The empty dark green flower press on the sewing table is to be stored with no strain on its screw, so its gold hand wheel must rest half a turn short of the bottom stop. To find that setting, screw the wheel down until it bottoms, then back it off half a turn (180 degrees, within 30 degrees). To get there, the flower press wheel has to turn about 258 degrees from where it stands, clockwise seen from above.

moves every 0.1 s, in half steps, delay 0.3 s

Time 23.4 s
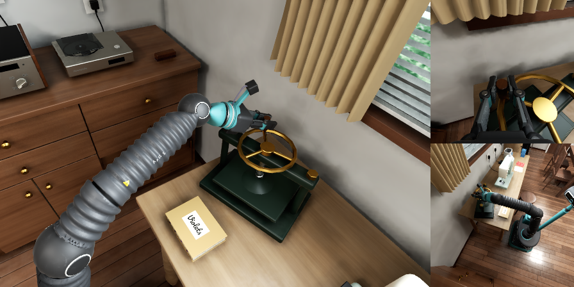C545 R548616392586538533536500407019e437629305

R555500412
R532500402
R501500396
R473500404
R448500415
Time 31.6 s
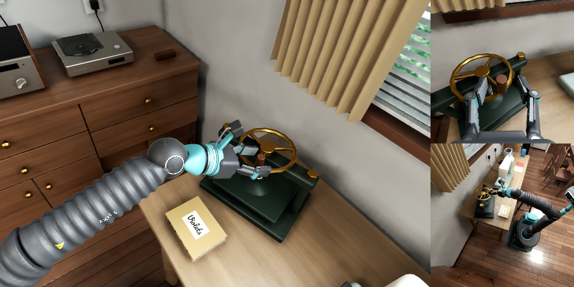C545 R534615354586538534536500407066e413625279

R421458467
R436466474
R455476481
R477488492
R492496497
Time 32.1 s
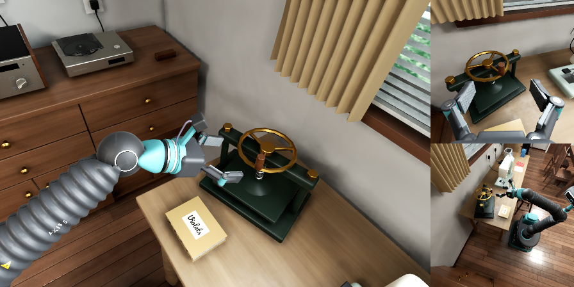C545 R515605347587537533536500407096e403626269

R500500500
hold
hold
hold
hold
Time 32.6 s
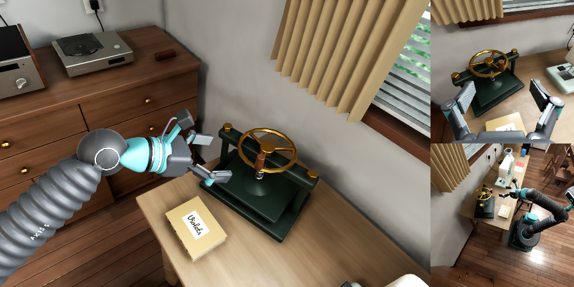C545 R511602345586538533536500407096e401627266

hold
hold
hold
hold
hold
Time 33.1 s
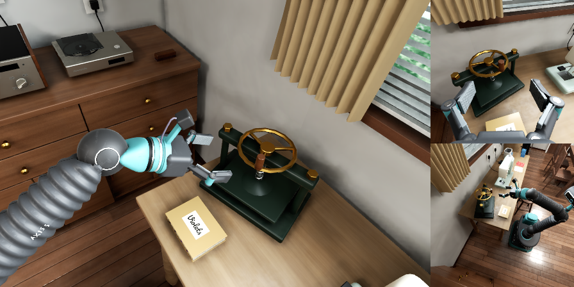C545 R511602345586538533536500407096e401627266

done
